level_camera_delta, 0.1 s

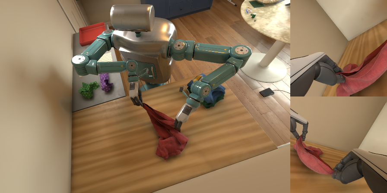R -108 704 413, 25 91 -33, -28 -26 -92, 0, tips 16 39 124, 22 51 126, 5 44 124. L 88 707 270, -21 95 -22, 53 30 79, 0, tips 16 -39 125, 21 -52 126, 4 -47 125. Base. Camera 818, -10 83 55, 99 12 0

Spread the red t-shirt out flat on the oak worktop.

R498472495503500497500t504537478i496473485m501490493 L492474482504503500500t505458475i496529484m502513491 B500500500
